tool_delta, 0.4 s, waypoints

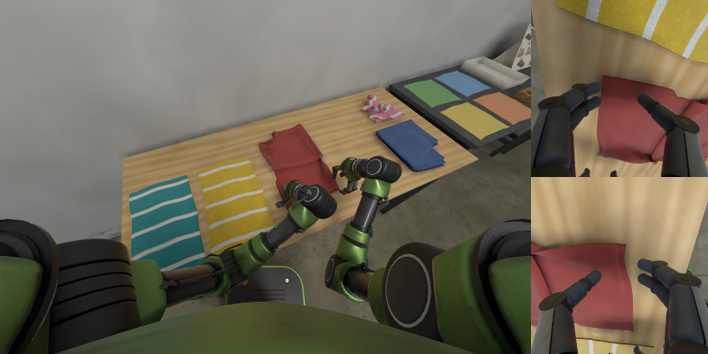R 318 661 388, -3 100 7, 42 8 -90, 50, tips 0 -34 145, 12 33 146, -12 33 146. L 100 659 297, -5 99 14, -48 -14 86, 49, tips 0 34 145, 12 -33 146, -12 -33 147. Base. Head 0 57. Camera 1530, 0 84 54, 100 0 0

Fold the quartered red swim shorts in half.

R500505504498500500501t500501500i500499500m500499500 L501494504502500500501t500500500i500500500m500500500 B500500500
